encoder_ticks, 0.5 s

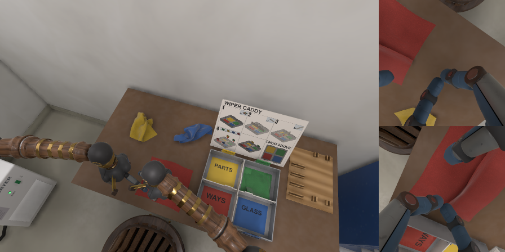R joints 64 40 -118 128 36 -103 85, 395 -92 143, 0 0 -100, 97 -25 0, 0, tips 0 -10 177, 133 0 168, 0 9 178, -133 0 168. L joints 59 52 -120 128 43 -94 65, 398 115 142, -1 1 -100, -97 24 1, 0, tips 0 10 178, 134 0 167, 0 -9 178, -134 0 167. Torso joints 590. Base. Camera 257 -259 1090, 45 15 -88, 31 -95 0
2773,2507,702,3507,2452,873,3019,0,0,-10,177,133,0,168,0,9,178,-133,0,168,2716,2641,679,3510,2539,973,2785,0,0,10,178,134,0,167,0,-9,178,-134,0,167,590,0,0,2048

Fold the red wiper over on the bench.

2825,2551,703,3459,2480,942,2943,33,0,-26,179,146,0,158,0,26,178,-146,0,158,2623,2602,730,3410,2530,992,2777,33,0,26,179,146,0,158,0,-27,179,-146,0,158,590,0,0,2048
